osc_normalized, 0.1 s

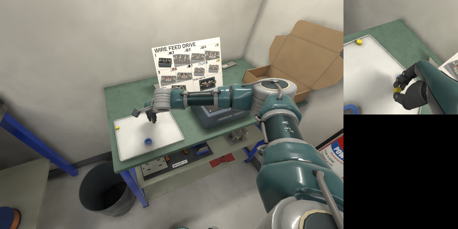R 589 -105 905, -1 0 -100, 98 18 -1, 7, tips 15 33 124, 24 54 126, 7 56 125, -10 41 58, -21 40 53. Camera 128 -31 1442, 63 -24 -74, -36 -93 0

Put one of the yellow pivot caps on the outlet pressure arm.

[-0.002, -0.125, 0.075, 0.000, 0.000, 0.000, 1.00, 0.000, 0.000, 0.000, 0.000, 0.000, 0.000, 0.000, 0.000, 0.000, 0.000, 0.000, 0.000, 0.000, 0.000, 0.000]
